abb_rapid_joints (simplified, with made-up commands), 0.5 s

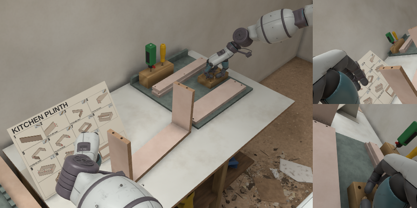R joints 83 66 -103 75 135 -29 -68, 699 -506 55, 8 3 -100, 73 68 8, 5, tips 24 40 133, 27 77 135, 8 54 92. L joints 90 76 -90 92 140 -36 -65, 707 419 300, 26 -30 -92, -60 70 -39, 50, tips 21 -23 153, 30 -94 154, 6 -93 155. Torso joints 545. Base. Camera 189 902 1078, 40 -66 -63, -85 -52 0
T_ROB_R: MoveAbsJ [83.2,66.2,-103.0,75.1,135.0,-29.1,-67.8], v10, fine, tool0;
T_ROB_R: g_MoveTo 4.6;
T_ROB_R: Set_thumb [24.5,40.2,133.0];
T_ROB_R: Set_index [26.7,76.5,135.1];
T_ROB_R: Set_middle [8.1,53.9,92.3];
T_ROB_L: MoveAbsJ [90.1,76.0,-89.6,92.1,140.0,-35.6,-65.4], v10, fine, tool0;
T_ROB_L: g_MoveTo 49.8;
T_ROB_L: Set_thumb [21.5,-23.1,152.8];
T_ROB_L: Set_index [30.2,-93.5,154.1];
T_ROB_L: Set_middle [5.6,-93.1,154.5];
Set_torso [545.5];
Set_base [0.0,0.0,0.0];

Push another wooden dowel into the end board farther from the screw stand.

T_ROB_R: MoveAbsJ [81.8,65.7,-102.3,74.3,135.4,-28.6,-68.8], v20, fine, tool0;
T_ROB_R: g_MoveTo 5.1;
T_ROB_R: Set_thumb [24.3,39.8,133.3];
T_ROB_R: Set_index [26.9,76.7,135.4];
T_ROB_R: Set_middle [8.1,54.0,92.4];
T_ROB_L: MoveAbsJ [90.1,75.9,-89.6,92.0,140.0,-35.6,-65.3], v10, fine, tool0;
T_ROB_L: g_MoveTo 50.2;
T_ROB_L: Set_thumb [21.6,-22.9,152.9];
T_ROB_L: Set_index [30.2,-93.9,154.0];
Set_base [-0.1,0.1,0.0];
